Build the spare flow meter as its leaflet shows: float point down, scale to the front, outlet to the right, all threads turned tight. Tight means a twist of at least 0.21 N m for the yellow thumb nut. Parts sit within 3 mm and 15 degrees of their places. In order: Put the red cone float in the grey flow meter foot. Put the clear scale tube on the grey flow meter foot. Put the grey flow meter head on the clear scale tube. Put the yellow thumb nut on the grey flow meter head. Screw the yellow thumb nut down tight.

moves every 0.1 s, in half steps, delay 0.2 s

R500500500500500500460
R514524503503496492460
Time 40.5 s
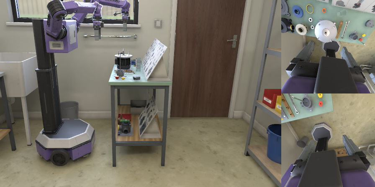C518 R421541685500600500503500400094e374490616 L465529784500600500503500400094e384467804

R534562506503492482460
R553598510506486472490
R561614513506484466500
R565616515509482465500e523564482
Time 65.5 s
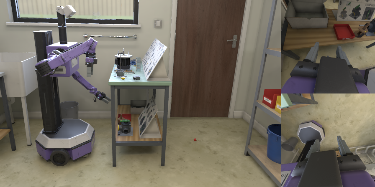C518 R412597642491600500503500400060e352575600 L418720838583550477474500404060e319628836

R500448500e500450500 L500450500e500450500
R500450500e500450500 L500450500e500452500
R500454500e500452500 L500452500e502452498
R500452500e500450500 L500450500e502450498
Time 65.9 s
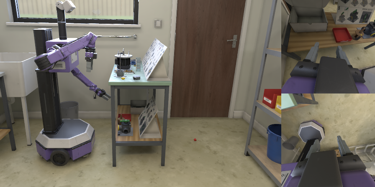C518 R412588642491600500503500400060e352566600 L418711838583550477474500404060e319619836

R500448500e500448500 L500448500e502448498
R500444500e500446500 L500446500e500446500
R500446500e500446500 L500446500e500446500
R500446500e500446500 L500446500e500446502
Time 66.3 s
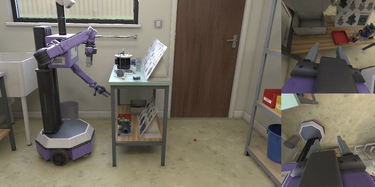C518 R412578642491600500503500400060e352557600 L418701838583550477474500404060e319610835

R500450500e500448500 L500448500e502448500
R500446500e500446500 L500448500e500448500
R500448500e500448500 L500450500e500450498
R500448500e500448500 L500450500e500450500
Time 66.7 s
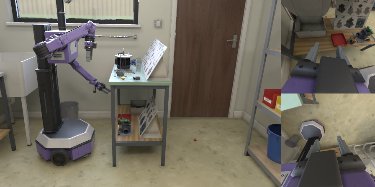C518 R412570642491600500503500400060e352548600 L418693838583550477474500404060e319601836

R500450500e500450500 L500450500e500450500
R500450500e500450500 L500448500e500450500
R500452500e500452500 L500450500e502450498
R498458500e498454500 L500456500e506454494
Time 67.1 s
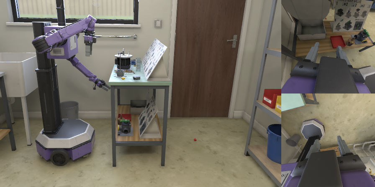C518 R412560642491600500503500400060e352539600 L418683838583550477474500404060e319592836

R498466500e496460500 L500466500e508460495
R500474500e498468500 L500474500e506470496
R500482500e500480500 L500482500e502480498
R502488500
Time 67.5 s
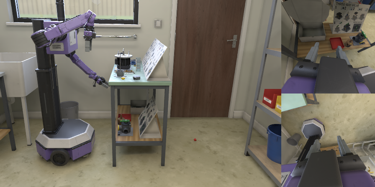C518 R412555642491600500503500400060e351532600 L418677838583550477474500404060e320585835

L500496500
R500498500
hold
hold
R512494525 L495466508501492514500e479458545
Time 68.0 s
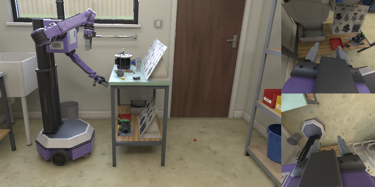C518 R412553642491600500503500400060e351531600 L418676838583550477474500404060e320584835

R524488550500500498500 L489434513502484528500e468414584
R533484571 L485406515501478538500
R534482577500500496500 L481406513501478542500
R534484577500500496500 L481404513501478542500
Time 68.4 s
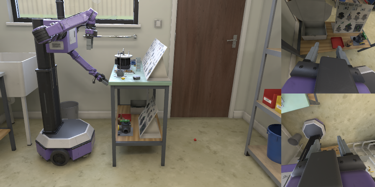C518 R416552650492600499503500400060e356523601 L416665840576563486483498401060e316572846

R535484575 L481404513503478542500
R535486571502500496500 L483408511503478540500e568352579
R533486569 L488412505503480538500e560376553
R531484568502500496500 L488414499501480538500e536406529
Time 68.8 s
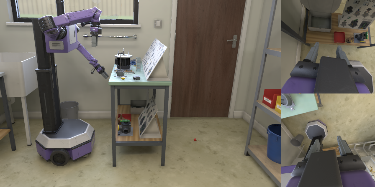C518 R421549661493600499503499400060e365509605 L413650842561579495496497400060e323547863

R531484570 L488410495501480540500e513428515
R533484573500500496500 L488402493501480538500
R535484575e555456544 L491394487501484536500
R537484575502500496500 L495386482502488528500
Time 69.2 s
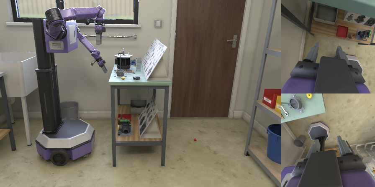C518 R427547673494600499503499400060e374499611 L410635842542591502509498400060e327532867

R535484575502500496500 L500378474500496522500
R535484575502500494500 L505372464499500514500
R535482575 L509372457499502512500
R535482575e546472560 L512374451499502510500
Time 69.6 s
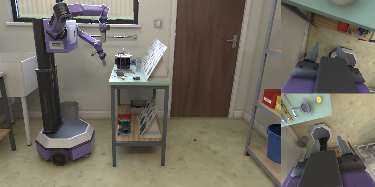C518 R433544686496600499503499400060e383492620 L409614837528596503513500401060e323530866

R535484575500500496500e546476561 L514376447499502510500
R534484577e544480561 L516374447499502510500
R534486577 L514374445499500512500
R535484575502500496500 L514376445499502512500
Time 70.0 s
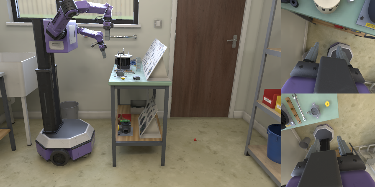C518 R440541701498600499503499400060e391487631 L411590826521598502511500401060e326530867

R535486575 L516376443497502510500
R526488556 L523380437497502510500
R514492533 L529386428497502510500
L538398419499502510500
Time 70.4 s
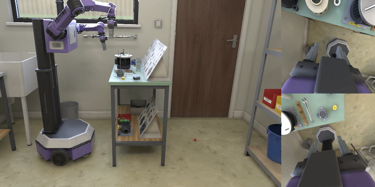C518 R445539712499600499503499400060e397483643 L413572817515599501510500401060e340527869

L547408407499502508500
L555422400499504508500
L562434394497504508500
L566444393498504506500
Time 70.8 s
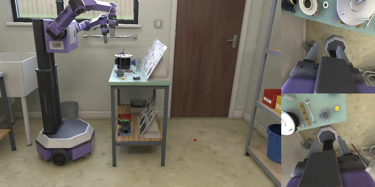C518 R445538713500600500503500400060e397483644 L420556802509600501509501400060e364518865

L568450393498504506500
R500500500 L568452391498504504500
L570454391498504506500
L570452389498504504500
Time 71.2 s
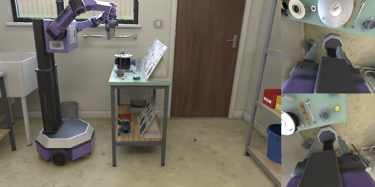C518 R445538713500600500503500400060e397483644 L432546781503600501505501400060e386509852

L570454391498504504500
L554464416498504502500
L531478454
Le509502487
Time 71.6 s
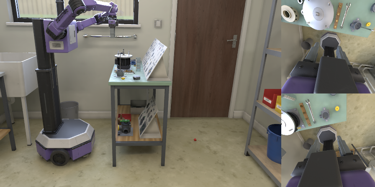C518 R445538713500600500503500400060e397483644 L442539764499600501503501400060e400502834

L504496502
hold
hold
hold
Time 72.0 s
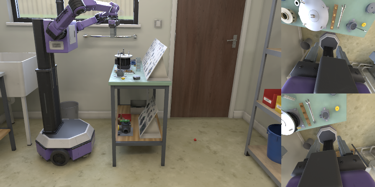C518 R445538713500600500503500400060e397483644 L444538763500600500503500400060e401502832

hold
Le498492500
Le486468499
Le474442496
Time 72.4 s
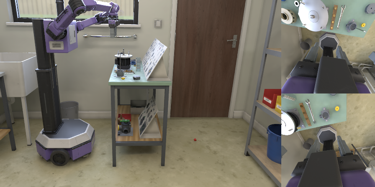C518 R445538713500600500503500400060e397483644 L444538763500600500503500400060e401502833

Le465424489
Le459418483
Le456416475
Le452416468
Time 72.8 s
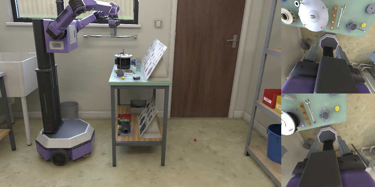C518 R445538713500600500503500400060e398483644 L444538763500600500503500400060e396491831

Le451418458
Le450420450
Le448424440
L498498500e447428432
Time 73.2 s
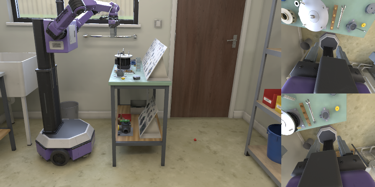C518 R445538713500600500503500400060e397483644 L444538763500600500503500400060e387476824

Le448436422
Le450446418
Le464464437
hold
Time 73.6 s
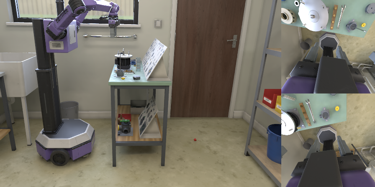C518 R445538713500600500503500400060e398483644 L444538763500600500503500400060e378465812

hold
hold
hold
Re487480509 L500500500
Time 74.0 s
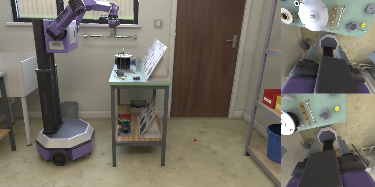C518 R445538713500600500503500400060e398483644 L444538763500600500503500400060e376462808

Re470454524
Re455434539
Re448428550
Re446432558
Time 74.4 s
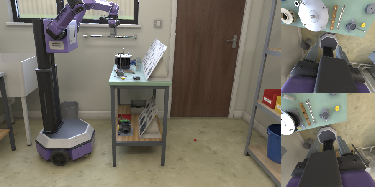C518 R445539713500600500503500400060e394477647 L444538763500600500503500400060e376463808

Re445436566
Re444444574
Re446450578
Re459468561
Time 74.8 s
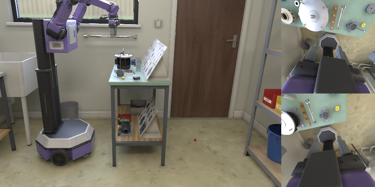C518 R445539713500600500503500400060e384466658 L444538763500600500503500400060e376463808

R500498500
hold
hold
hold
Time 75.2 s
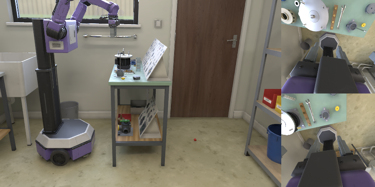C518 R445538713500600500503500400060e379462666 L444538763500600500503500400060e376463808

hold
B500500499
B500500495
B500500488
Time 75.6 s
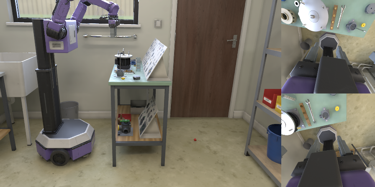C518 R445538713500600500503500400060e379462666 L444538763500600500503500400060e376463808

B501500480
R500500496 B501500472
B502500464
L500500498 B501500457
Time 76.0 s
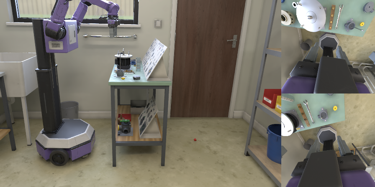C518 R444538706500600500497500400060e376462663 L446538756500600500497500400060e379463805

B502500450
B502500444
R498500498 B503500437
L500500498 B502500431
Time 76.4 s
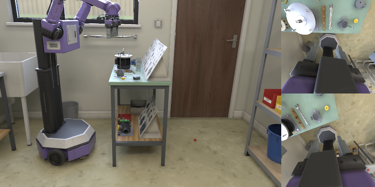C518 R440538692500600500485500401060e367462657 L448538741500600500485500401060e389463798

L500500498 B502500426
B503500422
L498498498 B503500418
B503500415
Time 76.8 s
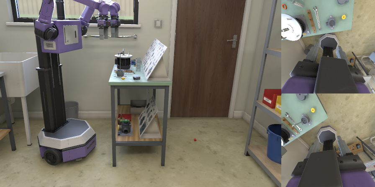C518 R431538670500600500466500406060e352462651 L448538717500600500466500406060e402463784

B503500412
B504500410
B503500408
R498500500 B503500407
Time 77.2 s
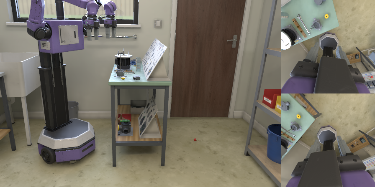C518 R414538647500600500444500417060e333462647 L442538688500600500444500417060e413463765

B503500407
B504500408
B504500410
B503500412
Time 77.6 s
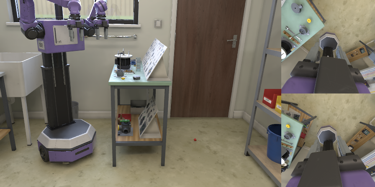C518 R387538626500600500423500436060e312462649 L425538658500600500423500436060e419463742

B503500415
R500498502498500500500 B503500419
B503500423
B503500428
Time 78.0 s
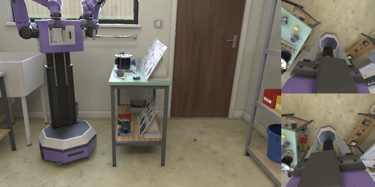C518 R361538615500600500410500456060e293462654 L406538637500600500410500456060e419463720

B503500433
B502500439
B502500445
L502500502 B502500452
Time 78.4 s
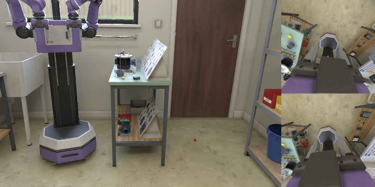C518 R340538610500600500404500473060e280462663 L388538624500600500404500473060e416463703

B502500459
B501500467
R502500500 B501500475
R502500500 B501500483
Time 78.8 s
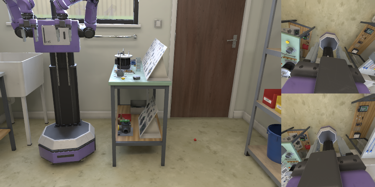C518 R328538610500600500402500483060e272462669 L378538618500600500402500483060e412463692

R504500500 L502500502 B500500490
B501500497
B505500503
B511500507
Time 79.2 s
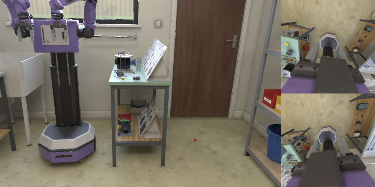C518 R325538610500600500401500486060e271462670 L374538617500600500401500486060e411463690

B518500510
L502502494 B524500513
B530500517
B535501520
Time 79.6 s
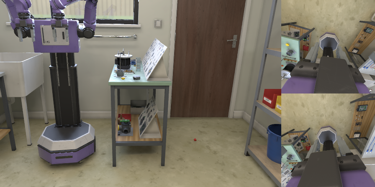C518 R330538602500600499401500483060e273462663 L379538611500600499401500483060e413463686

L502500500 B541501523
B547501526
B552501528
R502502496 B556502532
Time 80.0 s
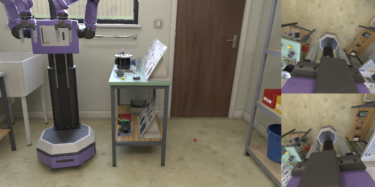C518 R339538589500600499403500477060e280462644 L388538600500600499403500477060e419463675

B560502534
B565502536
R502500500500498500500 B569502538
B572503541
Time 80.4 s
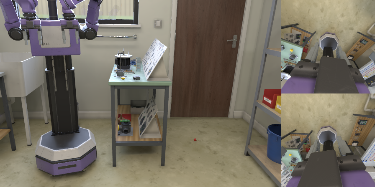C518 R357538566500600499405500468060e293462616 L404538582500600499405500468060e428463660

B574503543
B576503543
B578503543
L502500502500498500500 B580503545
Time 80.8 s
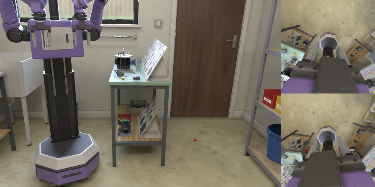C518 R385538538500600500411500455060e312462583 L430538560500600500410500456060e441463643

B581504546
R502500500 B582504546
B581504545
B581503544
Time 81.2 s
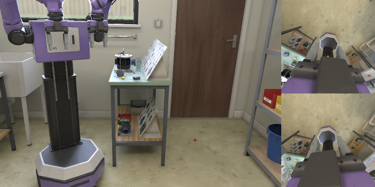C518 R412539518500600500416500445060e338462551 L454538545500600500416500445060e458463627

B579503544
B578503543
B576503544
B573503542
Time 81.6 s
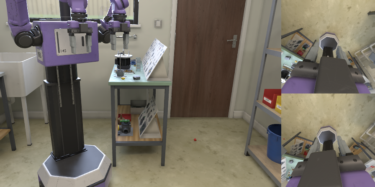C518 R448538496500600500425500434060e366462522 L486538529500600500425500434060e476463612

B570503540
B567503537
B564503535
B559502532
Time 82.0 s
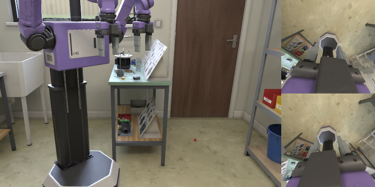C518 R476539485500600500431500427060e396462499 L510538521500600500432500427060e494463601

B554502529
B549502527
B544502525
L498498502 B539501520
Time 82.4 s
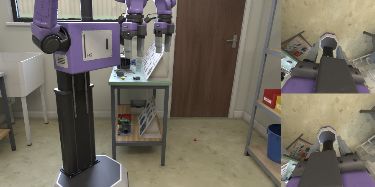C518 R504539476500600500439500421060e420462484 L534538515500600500439500421060e509463594

B534501516
R496498500 B528501514
L496498500 B521501511
L496498502500502500500 B515501507
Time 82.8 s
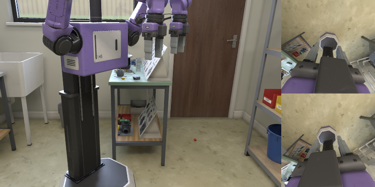C518 R517539472500600500443500418060e436462475 L546538513500600500443500418060e519463590

B509501504
B504501503
B505501507
B512501516
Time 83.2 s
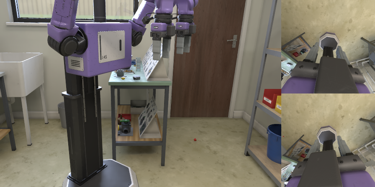C518 R522538471500600500443500418060e440462472 L550538512500600500443500418060e522463589

B521501524
R510504499 B529501529
B537501535
L504502498 B544502542
